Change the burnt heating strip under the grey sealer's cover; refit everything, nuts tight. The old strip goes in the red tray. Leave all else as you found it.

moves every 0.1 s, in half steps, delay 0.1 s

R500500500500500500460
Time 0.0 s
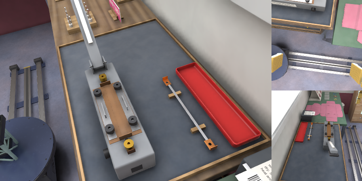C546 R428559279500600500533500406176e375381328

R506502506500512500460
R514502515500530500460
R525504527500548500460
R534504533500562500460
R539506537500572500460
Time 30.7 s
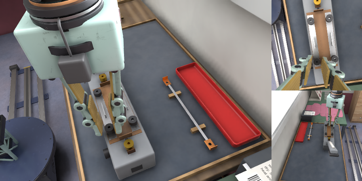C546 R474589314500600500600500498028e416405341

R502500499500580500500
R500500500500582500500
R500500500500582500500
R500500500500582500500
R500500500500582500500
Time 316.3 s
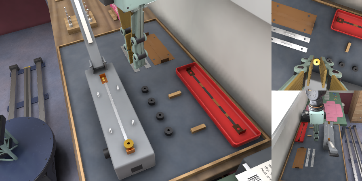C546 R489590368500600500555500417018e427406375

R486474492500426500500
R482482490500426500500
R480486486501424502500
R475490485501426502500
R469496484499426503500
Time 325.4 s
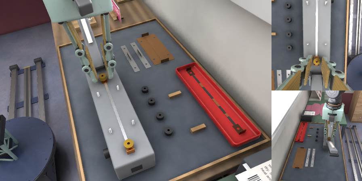C546 R467589355500600500404500472028e417398366

R500500500500420500500
R500500500500420500500
R500500500500418500500
R500500500500418500500
R500500500500418500500
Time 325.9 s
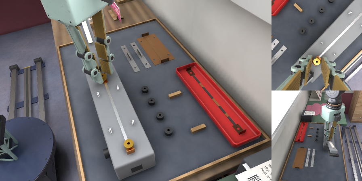C546 R467589356500600500449500414028e417398366

R500500500500420500500
R500500500500420500500
R500500500500418500500
R500500500500418500500
R500500500500418500500
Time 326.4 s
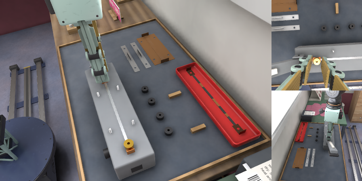C546 R467589356500600500522500402028e417398366

R500500500500420500500
R500500500500420500500
R500500500500418500500
R500500500500418500500
R500500500500418500500
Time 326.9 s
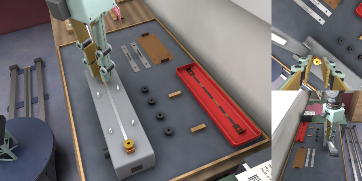C546 R467589356500600500583500444028e417398366

R500500500500418500500
R500500500500418500500
R500500500500420500500
R500500500500420500500
R500500500500418500500
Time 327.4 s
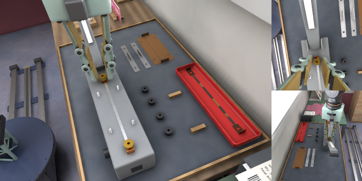C546 R467589356500600500599500516028e417398366

R500502500500418500500
R500502500500418500500
R500502500500434500500
R500502500500466500500
hold
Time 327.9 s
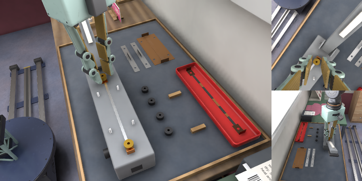C546 R467589356500600500564500577028e417398366

hold
R500500500500502500472
hold
hold
hold
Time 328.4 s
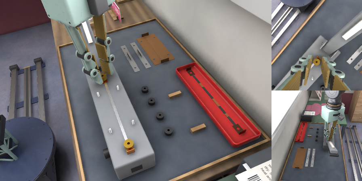C546 R467589356500600500561500579025e417398366

hold
hold
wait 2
R500500500500532500500
R500500500500566500500
R500500500500582500500
